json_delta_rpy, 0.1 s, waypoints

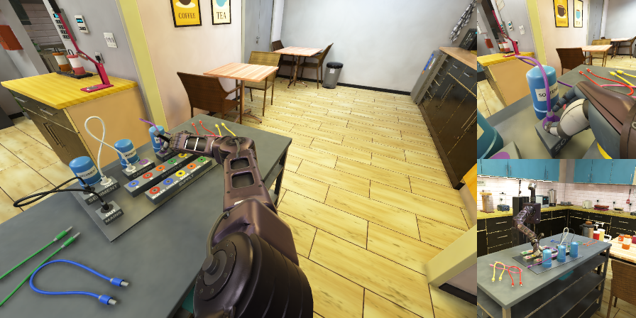R 514 -678 58, 74 1 -67, 8 -99 7, 11, tips 13 23 105, 13 57 106, 6 36 60, -8 35 53, -18 33 47. Base. Head -78 37. Camera 68 -89 506, 16 -78 -61, -98 -20 0

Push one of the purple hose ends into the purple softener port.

{"arm": {"position": {"x": 1.9, "y": -0.6, "z": 11.6}, "rotation": {"roll": 3.6, "pitch": 4.4, "yaw": -0.1}, "grip": 0.15, "thumb": {"thumb_x": -0.2, "thumb_y": 0.1, "thumb_z": 0.1}, "index": {"index_x": -0.1, "index_y": -0.4, "index_z": 0.0}, "middle": {"middle_x": -1.0, "middle_y": -0.3, "middle_z": 2.3}, "ring": {"ring_x": 0.0, "ring_y": 0.0, "ring_z": 2.0}, "little": {"little_x": 0.8, "little_y": 0.0, "little_z": 0.8}}, "base": {"forward": 0.0, "left": -0.1, "turn_left": 0.0}, "head": {"pan": 0.4, "tilt": 0.0}}
